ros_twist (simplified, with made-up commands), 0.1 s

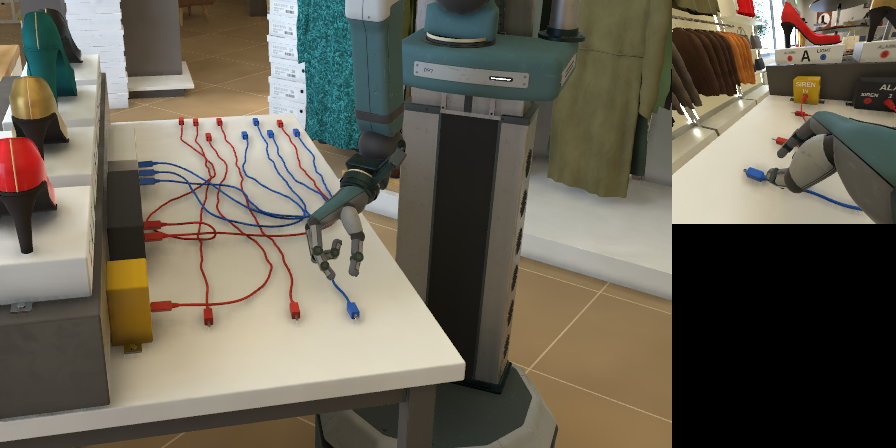R 540 -36 52, 54 44 -71, 61 -79 -2, 10, tips 16 29 124, 16 64 126, 6 43 74. Base. Camera 1583 372 628, -85 -34 -41, -38 93 2

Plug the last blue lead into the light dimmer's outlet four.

twist: {linear: {x: 0.005, y: 0.013, z: -0.025}, angular: {x: 0.01, y: -0.04, z: 0.05}}
gripper: {position: 0.011}
thumb: {thumb_x: 0.000, thumb_y: 0.000, thumb_z: 0.000}
index: {index_x: 0.000, index_y: 0.000, index_z: 0.000}
middle: {middle_x: 0.000, middle_y: 0.000, middle_z: 0.000}
cmd_vel: {linear: {x: 0.000, y: 0.000}, angular: {z: 0.00}}
